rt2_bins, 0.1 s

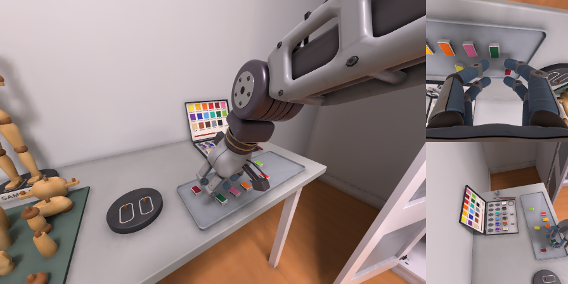R 583 303 58, 24 36 -90, -84 54 -1, 25, tips 18 -20 147, 18 21 147, -18 20 147, -18 -20 147. Base. Head 18 24. Camera 300 219 303, 87 29 -40, 31 -95 0

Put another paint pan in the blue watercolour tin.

0 128 128 128 128 128 129 204 128 128 128 128 128 128 128 128 128 128 128 128 128 128 128 128 128
